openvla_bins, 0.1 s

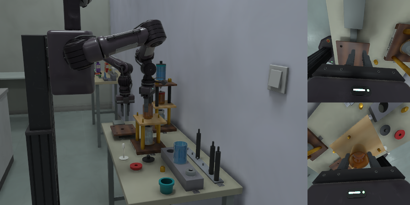R -30 31 1517, -1 97 24, -25 23 -94, 54. L -176 72 1796, 0 97 23, 96 -6 26, 22. Base. Camera 602, 1 -97 -23

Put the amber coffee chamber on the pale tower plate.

128 130 128 128 128 128 116 128 128 128 128 128 128 52 128 128 128
